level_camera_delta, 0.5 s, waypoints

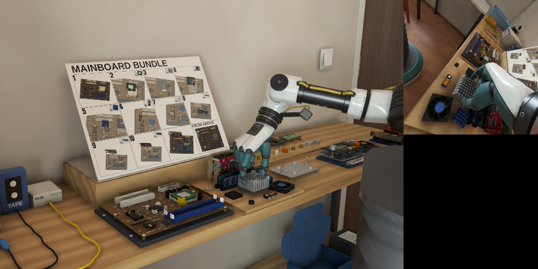R 134 388 1043, -1 100 0, -78 -1 -63, 33, tips 15 13 124, 16 78 125, 6 44 70, -10 40 62, -21 40 56. Base. Camera 432, 0 26 97, 100 -1 0

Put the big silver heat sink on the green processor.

R425452464500500500485t501519497i502482497m500500496r500501496l500500497 B500500500
